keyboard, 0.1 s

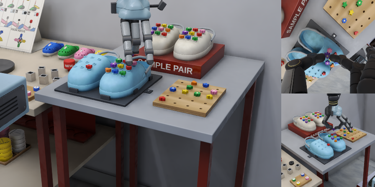R -19 415 1282, 1 100 0, 18 0 -98, 11, tips 0 -20 158, 30 117 163, 0 14 160, -30 117 163. Camera 1386, 1 40 92, 100 -1 0

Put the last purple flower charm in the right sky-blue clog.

> a27 f1 w2 e1 x11
